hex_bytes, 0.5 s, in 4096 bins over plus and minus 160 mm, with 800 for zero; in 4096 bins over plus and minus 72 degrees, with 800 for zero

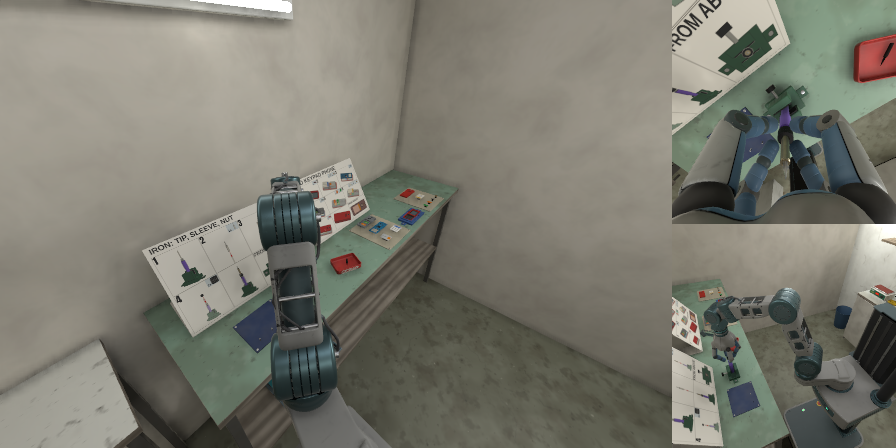R -137 584 637, 0 100 -1, 85 0 -53, 28, tips 0 -24 158, 24 0 158, 0 24 157, -23 0 157. Base. Camera 733, 0 56 83, 100 0 0

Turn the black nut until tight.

7FE8017F97F380618ED058008008007F28008088007F47FE800800800800800800
